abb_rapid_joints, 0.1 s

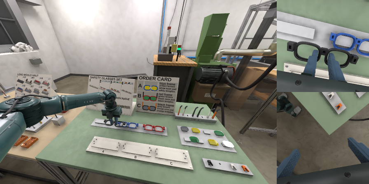R joints 64 119 -68 122 -79 82 -52, 233 -500 191, 2 1 -100, 84 -54 1, 110. L joints 85 34 -100 79 -91 77 -140, 537 197 65, 0 0 -100, -9 -100 0, 23. Torso joints 473. Base. Head 4 30. Camera 120 6 546, 86 6 -50, 7 -100 0
T_ROB_R: MoveAbsJ [64.3,119.2,-68.1,122.4,-79.3,81.8,-52.3], vmax, fine, tool0;
T_ROB_R: g_MoveTo 110.0;
T_ROB_L: MoveAbsJ [85.4,34.5,-100.3,78.9,-91.4,76.7,-140.0], vmax, fine, tool0;
T_ROB_L: g_MoveTo 23.4;
Set_torso [472.5];
Set_base [0.0,0.0,0.0];
Set_head [4.0,29.9];

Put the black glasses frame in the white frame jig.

T_ROB_R: MoveAbsJ [64.3,119.2,-68.2,122.4,-79.3,81.7,-52.4], vmax, fine, tool0;
T_ROB_L: MoveAbsJ [85.3,30.4,-100.2,83.4,-92.5,77.0,-131.3], vmax, fine, tool0;
T_ROB_L: g_MoveTo 13.8;
